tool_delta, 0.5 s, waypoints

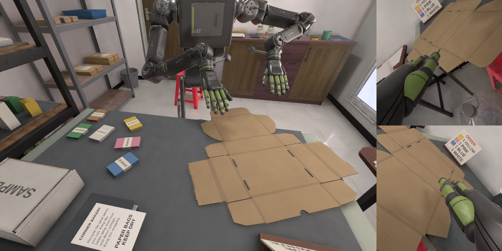R 106 362 611, 2 99 -11, 25 -11 -96, 29, tips 55 104 74, 27 143 97, 4 153 102, -17 142 101, -40 123 85. L 378 359 742, 0 99 -12, 10 11 99, 30, tips 56 -104 74, 27 -143 97, 4 -153 102, -18 -145 97, -39 -122 87. Base. Camera 437, 0 61 79, 100 1 0

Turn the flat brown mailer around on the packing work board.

R504502501500499500499t500500500i500500500m500500500r499503496l500501500 L496500502500500500501t500500500i500500500m500500500r500501501l500498497 B545581386
